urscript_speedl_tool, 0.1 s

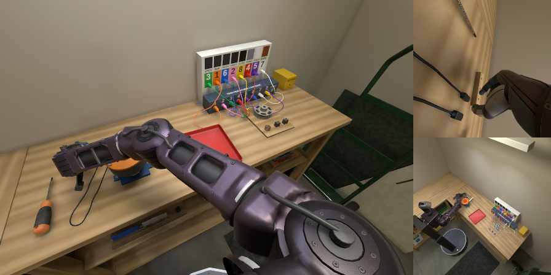R -412 501 391, 18 75 64, -96 0 27, 13, tips 13 21 104, 13 58 105, 6 37 62, -9 34 55, -18 33 50. Base. Head -37 46. Camera 548, 0 72 69, 100 0 0

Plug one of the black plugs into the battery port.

speedl(in_tool([0.026, -0.003, 0.041, 0.02, -0.04, 0.04]), a=5)
rq_move(211)
set_thumb([0.000, 0.000, 0.000])
set_index([0.000, 0.000, 0.000])
set_middle([0.000, 0.000, 0.000])
set_ring([0.000, 0.000, 0.000])
set_little([0.000, 0.000, 0.000])
set_base([0.000, 0.000, 0.00])
set_head([0.00, 0.00])
